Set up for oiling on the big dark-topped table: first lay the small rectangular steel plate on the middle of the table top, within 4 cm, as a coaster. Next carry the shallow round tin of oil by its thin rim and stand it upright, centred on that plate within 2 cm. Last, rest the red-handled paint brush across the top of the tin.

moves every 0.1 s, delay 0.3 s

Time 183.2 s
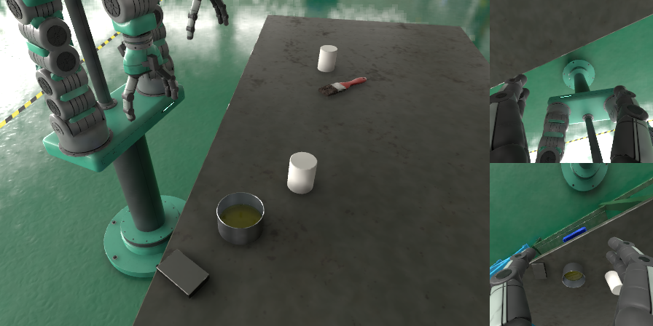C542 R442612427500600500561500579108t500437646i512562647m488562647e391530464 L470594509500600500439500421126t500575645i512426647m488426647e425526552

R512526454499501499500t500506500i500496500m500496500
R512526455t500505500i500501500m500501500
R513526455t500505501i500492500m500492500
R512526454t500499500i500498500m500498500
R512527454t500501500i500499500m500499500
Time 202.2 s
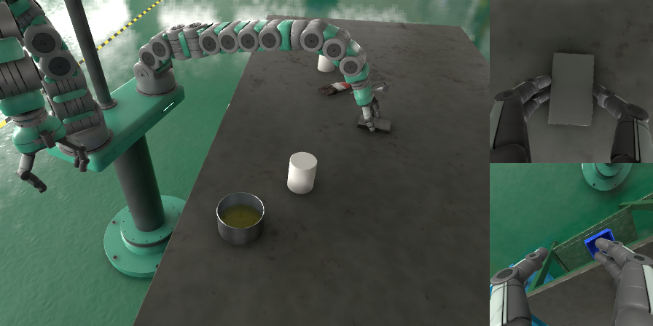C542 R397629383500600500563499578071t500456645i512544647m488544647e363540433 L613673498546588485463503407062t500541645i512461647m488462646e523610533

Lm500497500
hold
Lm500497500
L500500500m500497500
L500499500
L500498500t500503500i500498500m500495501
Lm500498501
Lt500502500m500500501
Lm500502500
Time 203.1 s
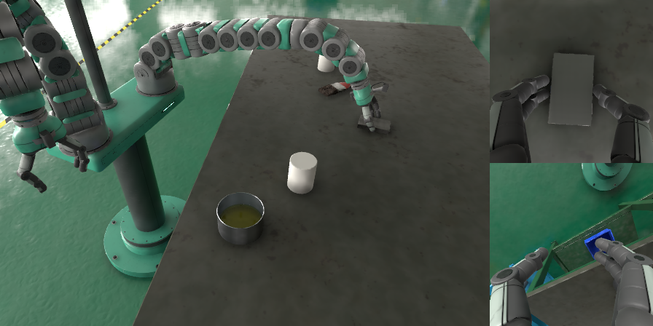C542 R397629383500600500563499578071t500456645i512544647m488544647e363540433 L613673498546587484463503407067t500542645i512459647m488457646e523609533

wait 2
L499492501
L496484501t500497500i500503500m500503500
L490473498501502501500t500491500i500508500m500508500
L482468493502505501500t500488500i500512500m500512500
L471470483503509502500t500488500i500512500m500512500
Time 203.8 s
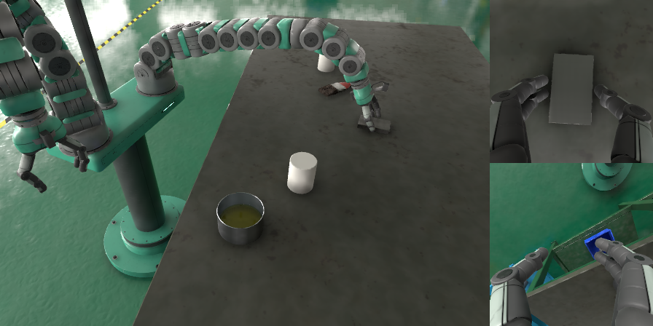C542 R397629383500600501563499578071t500456645i512544647m488544647e363540433 L613672498546587484463503407070t500544645i512457647m488457647e523608534

L462475474504513503500t500488500i500512500m500512500
L457483468505516503500t500488500i500513500m500512500
L457489467506516503500t500498500i500502500m500501500
L455492465506517502500t500491498i500508498m500507498
L456494465506517502500t500498500i500503500m500503500
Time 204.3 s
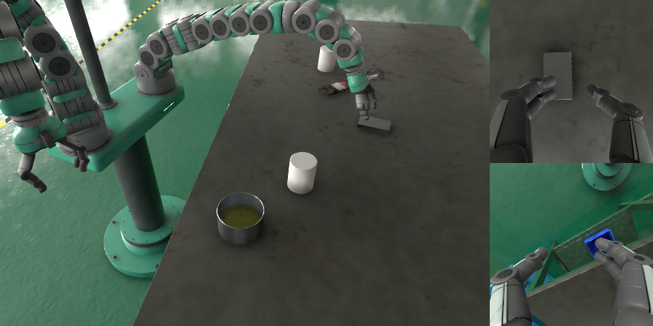C542 R397629383500600501563499578071t500456645i512544647m488544647e363540433 L602658491543589482452505412042t500530645i512471647m488470647e515594532

L456493465506516502500t500496500i500505500m500505500
L456493464506516502500m500504501
L456493465506516501500t500490497i500508498m500508498
L455494465506517500500t500499500i500501500m500502500
L455495465506517500500
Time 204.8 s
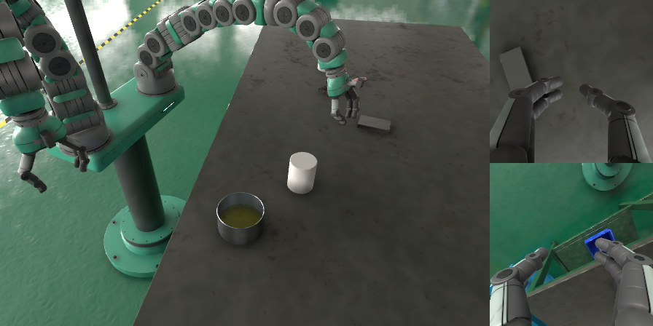C542 R397629383500600500563499578071t500456645i512544647m488544647e363540433 L579654474534592480428512431025t500521645i512480647m488479646e502584522

L456494465506517500500i500497501
L455494464506517499500t500502501
L456493465506516498500
L456493465505516498500
L456493464505517498500
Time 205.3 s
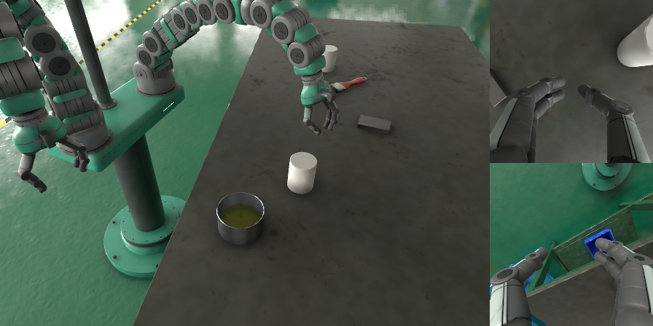C542 R397629383500600500563500578071t500456645i512544647m488544647e363540433 L555651455529594481412519457019t500519645i512482647m488482646e489579511

L455494465505517498500
L455495465505517497500e477506480
L455495465505517497500
L455494465505517496500
L455494465504517496500
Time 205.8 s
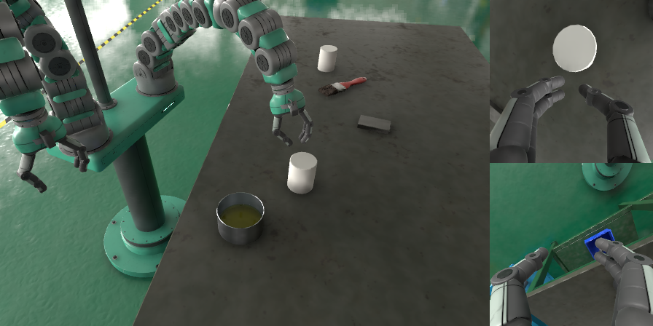C542 R397629383500600500563500578071t500456645i512544647m488544647e363540433 L532647437528594482404526487021t500520645i512482647m488482647e475578499

L456495465504518496500
L455495464504518496500
L456497466504517496500e476513477
L456499465503517495500e471508476
L457505465503517495500
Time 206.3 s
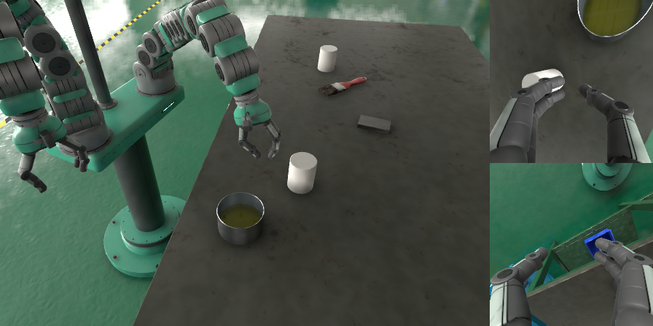C542 R397629383500600500563500578071t500456645i512544647m488544647e363540433 L509644418529594481407533519021t500520645i512482647m488482647e463583489

L464514468502516495500
L473522473501514495500
L486523482500510496500
L495520491500506498500
L500512498
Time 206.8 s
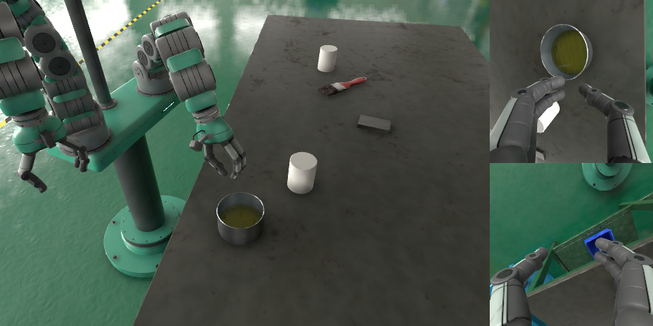C542 R397629383500600500563500578071t500456645i512544647m488544647e363540433 L487645400531592478421538548021t500520645i512482647m488482647e451591476

hold
hold
hold
L500507500
L500515500t500497500i500503500m500503500
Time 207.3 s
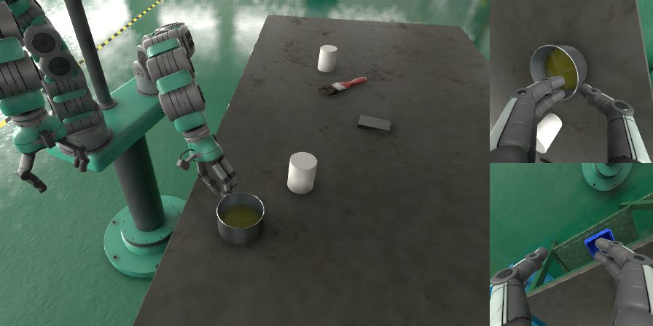C542 R397629383500600501563499578071t500456645i512544647m488544647e363540433 L484653395532591475427541555021t500520645i512482647m488482647e448596474

L500523500t500495500i500505500m500505500
L500527499t500495500i500505500m500505500
L501525500t500497499i500503499m500502499
L500517500t500490496i500508497m500508497
L500507500t500498499i500502499m500502499
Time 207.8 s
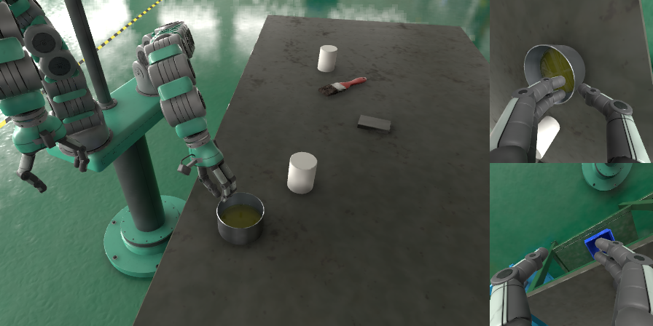C542 R397629383500600500563499578071t500456645i512544647m488544647e363540433 L484659395532591475427541556016t500517646i512484647m488484647e448597475

Lt500493498i500505499m500506499
L500501500501500500500t500491496i500508497m500508497
L500501500t500488495i500510496m500510496
Lt500481489i500517492m500517492
Lt500478487i500520490m500520490
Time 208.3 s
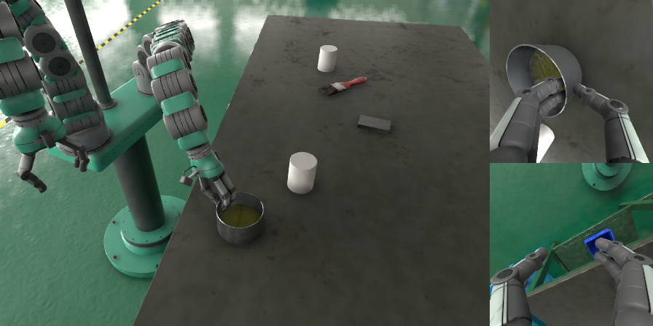C542 R397629383500600501563499578071t500456645i512544647m488544647e363540433 L484666395532591475427541555004t500510644i512489645m488489645e448599475

Lt500477486i500521489m500521489
Li500520490
hold
hold
L500495501499500498500
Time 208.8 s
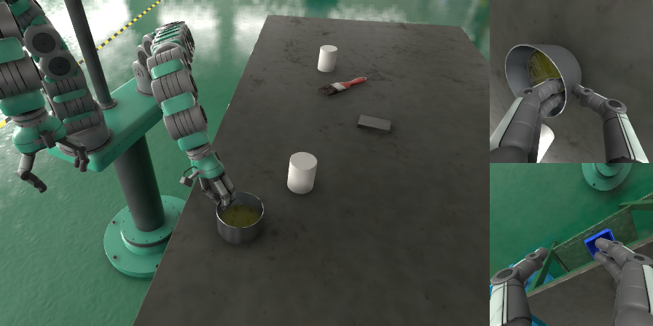C542 R397629383500600500563499578071t500456645i512544647m488544647e363540433 L484667395532592476427540556000t500507642i512491645m488491645e448600474

L500488503498500497500
L500480506497500497500
L501473509497500497500
L502465512497500496500e490473517
L504458515497500496500t500479487i500522489m500521489e490470519
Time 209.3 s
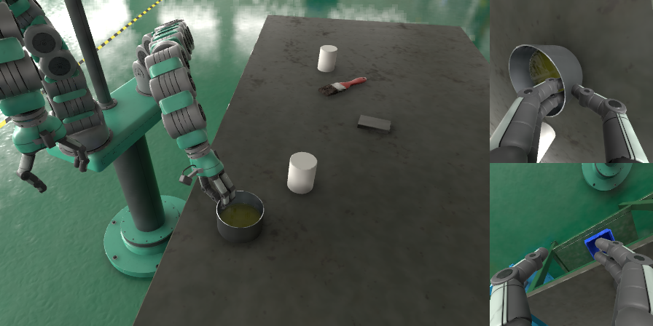C542 R397629383500600501563499578071t500456645i512544647m488544647e363540433 L484665396534591475428542555000t500507642i512491645m488491645e447598475

L510458520e494468520
L515461524500499499500
L521466529500499500500
L525472531
L531480534500499500500
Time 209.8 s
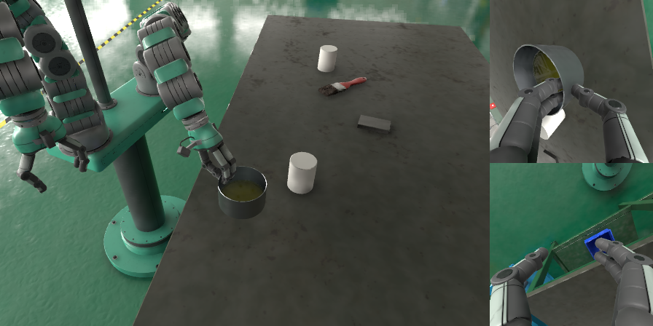C542 R397629383500600501563499578071t500456645i512544647m488544647e363540432 L486647403538587470431548553000t500507642i512491646m488491645e442583484

L534488535
L535493534500499499500
L537498535
L536498535
L536498535500499500500
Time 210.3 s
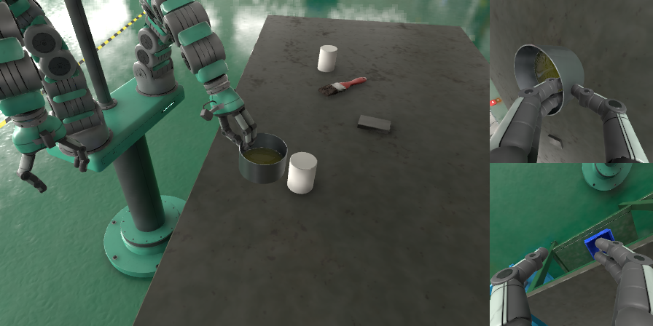C542 R397629383500600501563499578071t500456645i512544647m488544647e363540432 L500634419538588471430548552000t500507642i512491646m488491645e444569495

L536499534t500479489i500522488m500523488
L536500535
L536499534500499499500
L537498534
L537499535500499499500
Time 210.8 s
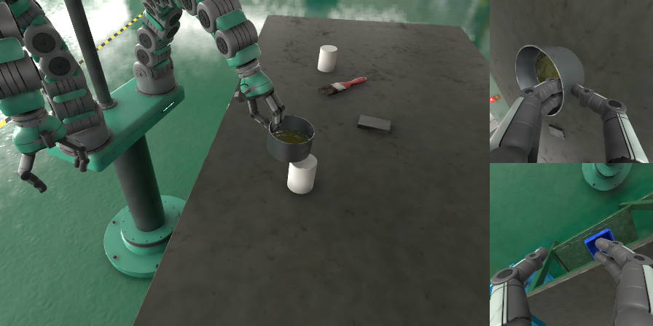C542 R397629383500600501563499578071t500456645i512544647m488544647e363540433 L519634437538588471429548551000t500507642i512491646m488490646e452563505

L537499535500499499500
L536499534500499499500
L536498534
L536499534500499499500
L537499535
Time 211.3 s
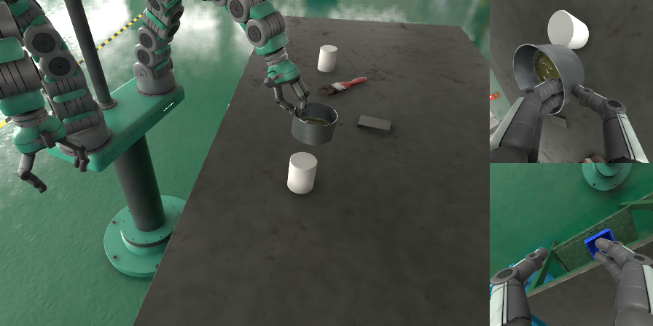C542 R397629383500600501563499578071t500456645i512544647m488544647e363540433 L537633455539588472429548551000t500507643i512491646m488492646e463560516

L536499534
L536499534500499500500
L537499535
L536499534500499499500
L537499534
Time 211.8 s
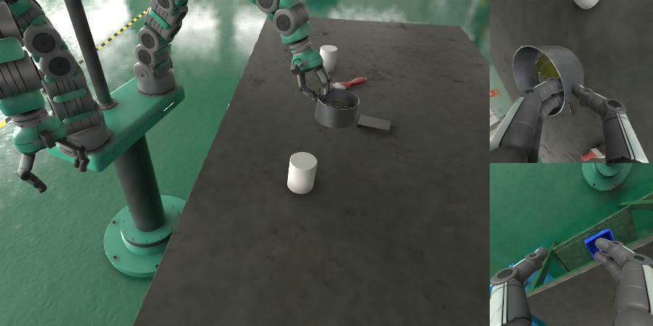C542 R397629383500600501563499578071t500456645i512544647m488544647e363540433 L556633473540587472428549550000t500507643i512492646m488491646e477560527

L537501533t500479488i500523486
L538506533499499499500
L537512530
L536518526500499499500
L535525521500499499500i500521488m500522487
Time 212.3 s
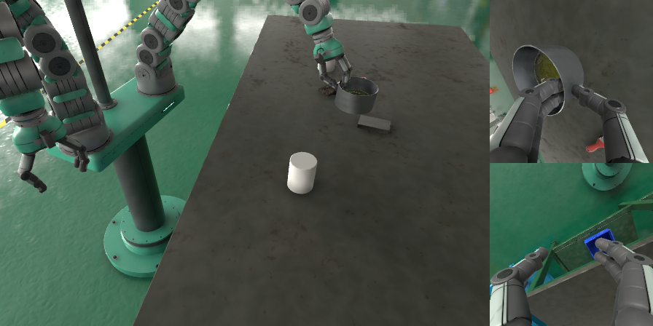C542 R397629383500600501563499578071t500456645i512544647m488544647e363540433 L576633491540587473428548549000t500507643i512492646m488492646e492564539

L531532514
L527534510500499499500
L521532506
L515527502
L509520500i500523487
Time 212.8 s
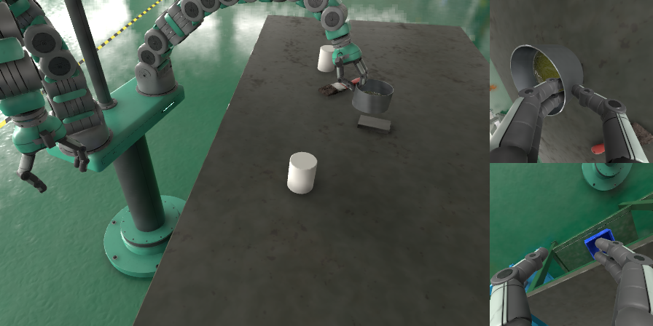C542 R397629383500600500563499578071t500456645i512544647m488544647e363540433 L594644503540588473427548548000t500507643i512491646m488492646e507576546

L506515499
L503507500
hold
hold
hold
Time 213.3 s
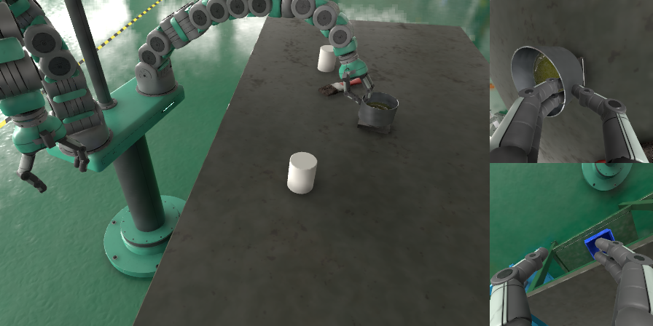C542 R397629383500600500563499578071t500456645i512544647m488544647e363540433 L601657505541588474427548548000t500507643i512492646m488491646e515586546

hold
hold
hold
hold
L500503500500500501500t500480489m500522487
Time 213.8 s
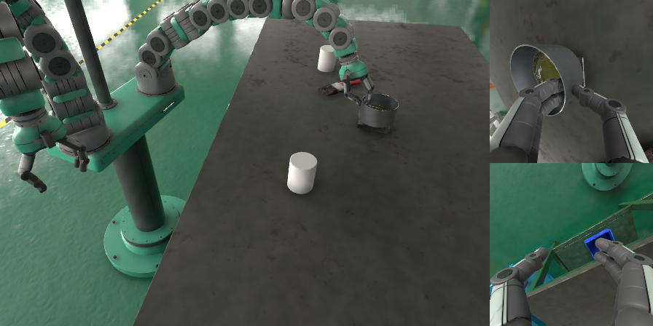C542 R397629383500600500563499578071t500456645i512544647m488544647e363540433 L602657505541587474427549548000t500507643i512492646m488492646e515586546

L500506500501500502500
L501509499501500503500
L501508499501500502500
L501507500501500502500
L500505500501500502500
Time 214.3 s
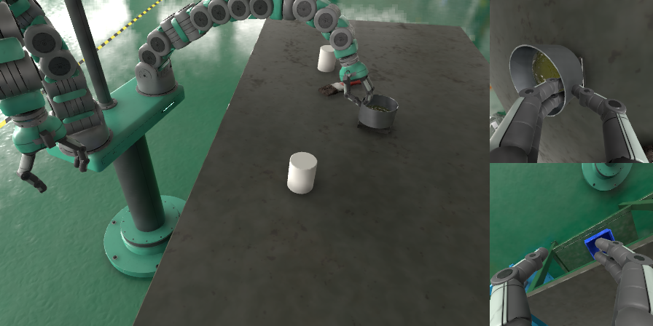C542 R397629383500600501563499578071t500456645i512544647m488544647e363540433 L602659505540588474426547548000t500508643i512491646m488492645e516588546

L500503500501500501500
L500502500
hold
hold
hold
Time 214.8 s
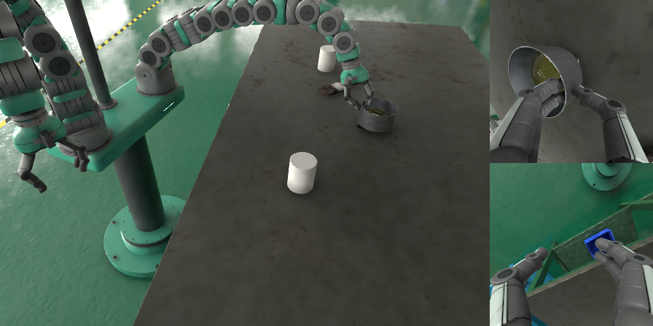C542 R397629383500600500563499578071t500456645i512544647m488544647e363540433 L602662505536590476424543549000t500508643i512492646m488492645e518592545

L500502500t500484492i500519490m500518491
Lt500494498i500507497m500507497
Lt500501500i500499500m500499500
Lt500501500i500499500
Lt500502500i500499500m500499500
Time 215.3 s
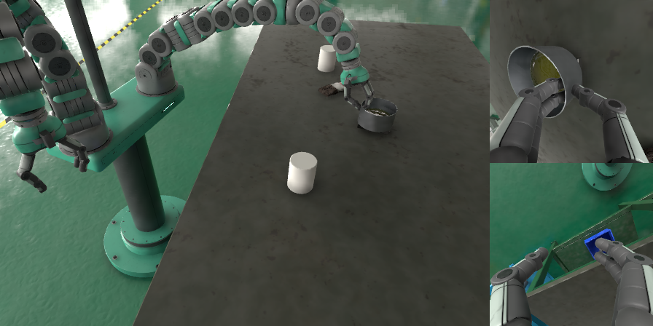C542 R397629383500600500563499578071t500456645i512544647m488544647e363540433 L602662505536590477424543549000t500507643i512492646m488492645e518592545

Lt500503500i500499499m500499499
Lt500503500i500498499m500498499
Lt500503500i500498499
Lt500501500i500498500
Lt500501501i500497501m500498501
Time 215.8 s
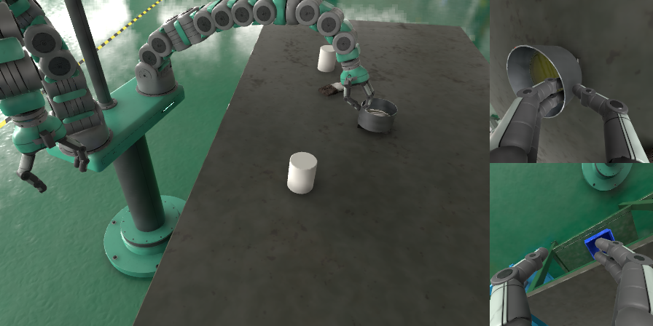C542 R397629383500600500563499578071t500456645i512544647m488544647e363540433 L602662505536590476424543549004t500510643i512489646m488489646e518592545

Lt500503501m500497501
Lt500504502i500498501m500497501
Lm500498501
L500499500t500505501i500497500m500496501
L500493500t500509500i500491500m500491500
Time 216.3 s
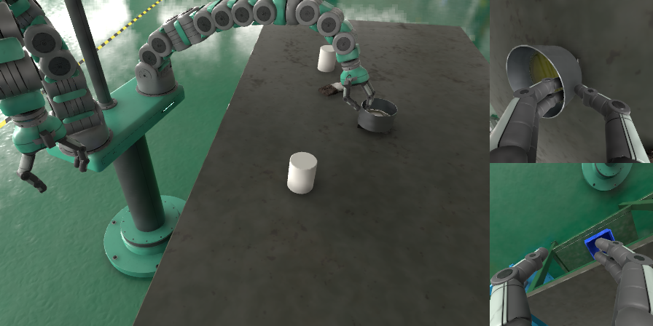C542 R397629383500600500563499578071t500456645i512544647m488544647e363540433 L602663505536590476424543549010t500513644i512485646m488486646e518592545

L499485500t500514500i500486500m500486500
L498475505502501501500t500517500i500483500m500483500
L497468512504503501500t500518500i500482500m500482500
L497474528508506500500t500516500i500484500m500484500
L494489544513510500500i500489500
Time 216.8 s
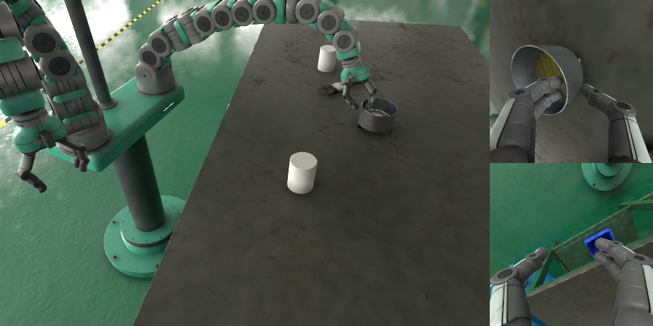C542 R397629383500600501563499578071t500456645i512544647m488544647e363540433 L602660505536590476424543549030t500524645i512477646m488477646e518591545

L493501554516511499500
L492506555516512499500
L492506555516511498500
L492510555516510498500
L492510554516510497500
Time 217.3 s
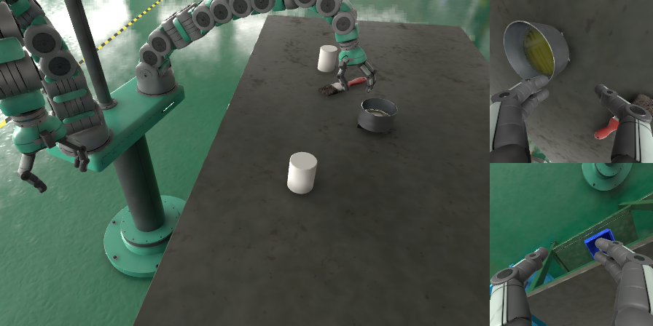C542 R397629383500600501563499578071t500456645i512544647m488544647e363540433 L599651522534593488431534564071t500545645i512457647m488457647e515583551

L493512554516509496500
L494516549514508495500
L495517543512507495500
L498518530509505497500
L500516515506503498500
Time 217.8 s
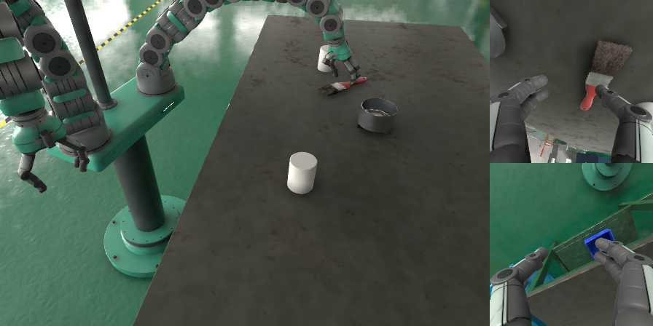C542 R397629383500600501563499578071t500456645i512544647m488544647e363540433 L595656551539592507447516583072t500545645i512456647m488456647e508576559

L500511505
hold
hold
hold
L503504500500500499500
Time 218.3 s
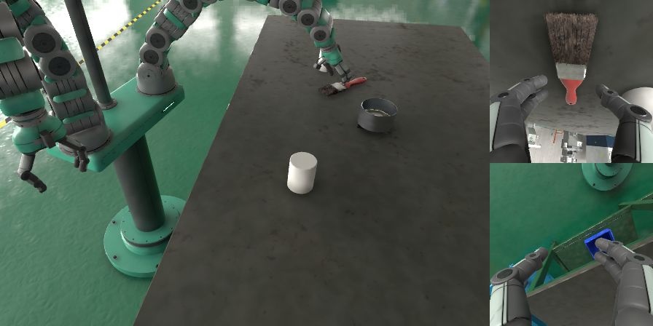C542 R397629383500600501563499578071t500456645i512544647m488544647e363540433 L594664564544588516454507589072t500545645i512456647m488456647e506577561

L505509500t500497500i500503500m500503500
L503517500t500495500i500505500m500505500
L501521500499500500500t500495500i500505500m500505500
L500520500t500496500
L500514500t500488499i500509499m500509499
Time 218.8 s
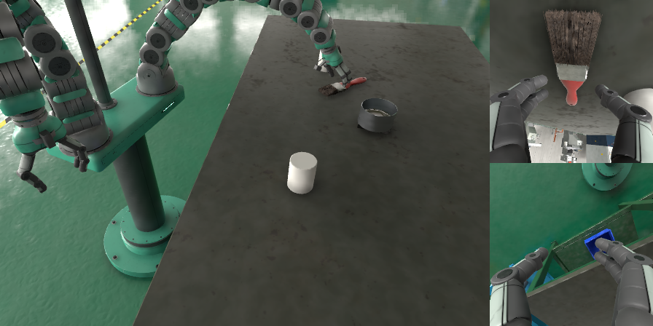C542 R397629383500600500563499578071t500456645i512544647m488544647e363540433 L595666564545588516454507589071t500545645i512456647m488456647e507578561

L500507500t500497500i500503500m500503500
Lt500502500i500499500m500499500
Lt500501501i500499501m500502501
Lm500505500
Lm500505500
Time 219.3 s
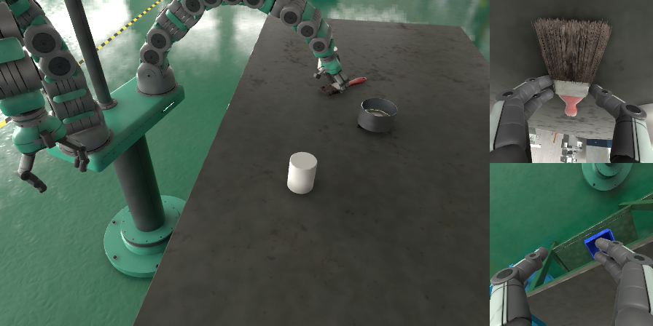C542 R397629383500600500563499578071t500456645i512544647m488544647e363540433 L595674564545588516454508589053t500535645i512464646m488465646e509582560

Lt500501500m500505500
Lm500505500
Lt500499500i500501500m500501500
Lt500491499i500506499m500504499
Lt500493499i500505499m500503499
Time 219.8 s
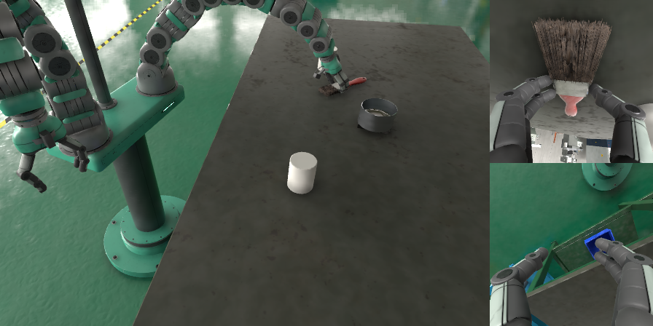C542 R397629383500600501563499578071t500456645i512544647m488544647e363540433 L595673564545588516454508589053t500536646i512463647m488469647e509582560

Lt500494499i500505499m500504499
Lt500493499i500506499m500505499
Li500507499m500506499
Lt500492499
Lt500490498i500508499m500507499
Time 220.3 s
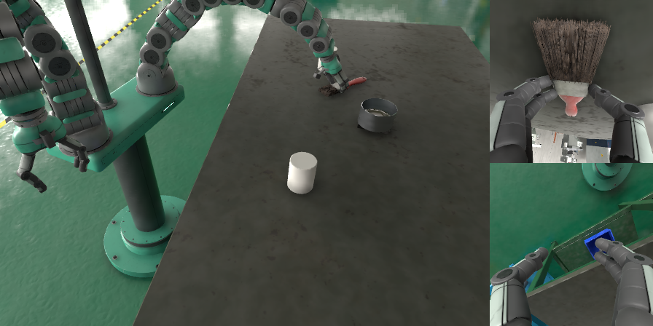C542 R397629383500600500563499578071t500456645i512544647m488544647e363540433 L595674564545588515454508589049t500534645i512465647m488471646e509582561

hold
Lt500489498i500510499m500508499
Lt500488497m500509498
Lt500487497i500511498m500510498
Lt500486497
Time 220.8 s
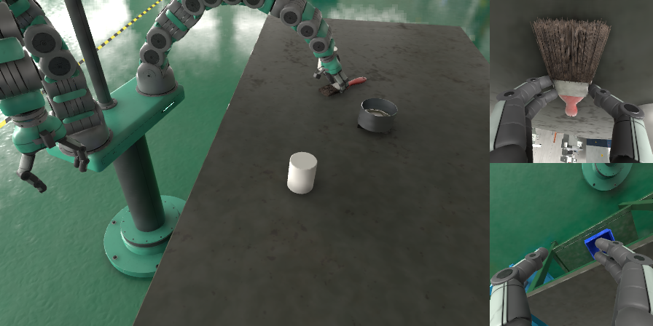C542 R397629383500600501563499578071t500456645i512544647m488544647e363540433 L595674564545588515454508589048t500533645i512465646m488472646e509582560

Lt500485497i500512498m500511498
hold
L500500500t500483496i500514498m500513497
L499494499
L498486498500501500500t500482495i500515497m500514496
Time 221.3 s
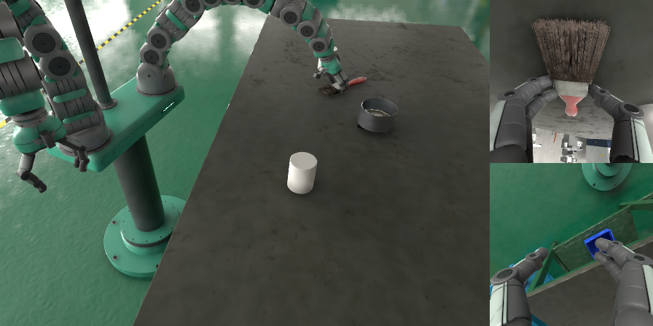C542 R397629383500600500563499578071t500456645i512544647m488544647e363540433 L595674564545588515454508589047t500533645i512466647m488472646e508582561

L496473495501504500500
L495463490501508499500t500480495i500516497m500515496
L497457480501512499500t500479494i500517496m500516495
L499457471500514499500
L503465460500515499500t500478494i500518496m500518495
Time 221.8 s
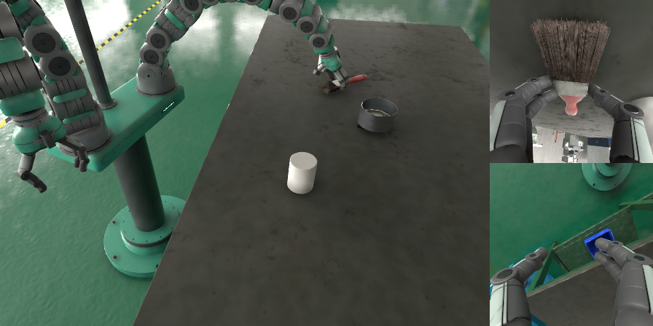C542 R397629383500600500563499578071t500456645i512544647m488544647e363540433 L594668563545588515456508590047t500532645i512466647m488472646e506579561

L506475453501516499500t500477493i500519496
L509485449501516499500
L511490448500516499500t500475492i500520495m500520494
L512494447500515498500
L513497447500515498500t500474492i500522495m500521494
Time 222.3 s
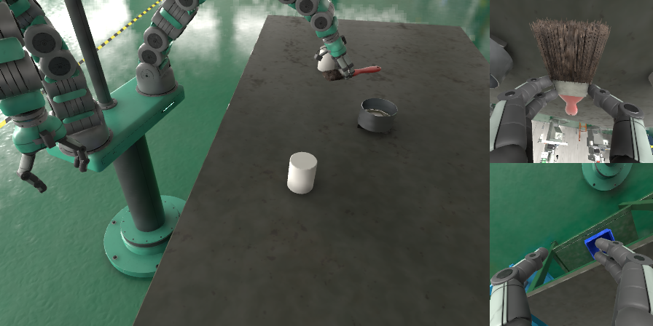C542 R397629383500600500563499578071t500456645i512544647m488544647e363540433 L595649546550587504480507598046t500532645i512466647m488472646e501570557

L513497446499516498500t500473491m500522493
L512497448499516498500
L511500452500514499500t500471490i500524494m500523493
L512501457500512498500e517527486
L509505469499508499500t500470489i500525493m500524492
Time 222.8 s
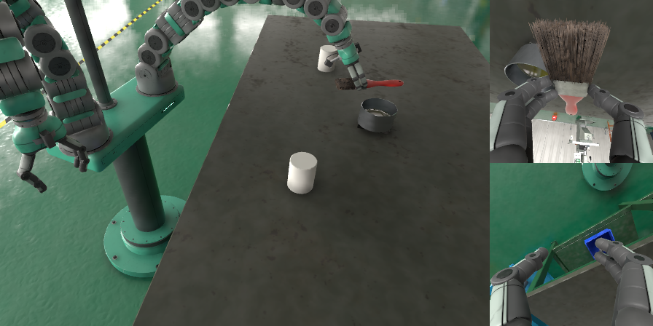C542 R397629383500600500563499578071t500456645i512544647m488544647e363540433 L601645518551586490508507599046t500532645i512466647m488472647e507576547

L507506482499504499500
L503504492t500469488i500526493m500526491
L501503498
R500500500
L500500500
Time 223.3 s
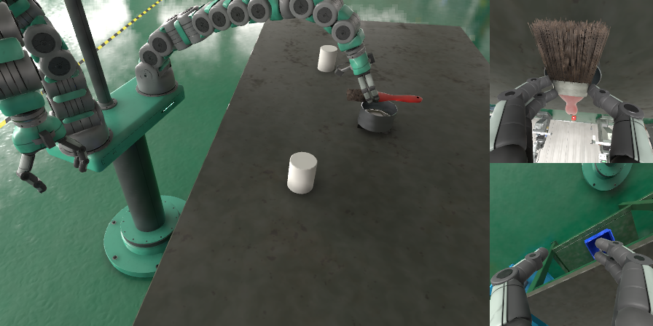C542 R397629383500600500563499578071t500456645i512544647m488544647e363540433 L606646499549585481525507597046t500532645i512466647m488472647e515588539

hold
L501504501500501501500
L502507502
L503510502500500502500
L503509501500500502500
